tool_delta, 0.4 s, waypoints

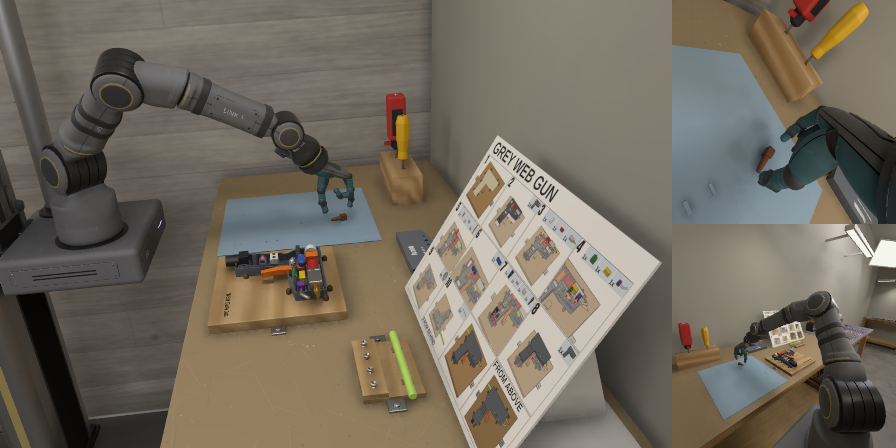R -25 497 1168, 0 100 0, 91 0 42, 30, tips 12 10 105, 13 69 106, 5 36 63. Base. Camera 535, -2 42 91, 100 6 0

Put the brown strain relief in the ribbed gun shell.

R499501526499500499501t500500500i500500500m500500500 B500500500
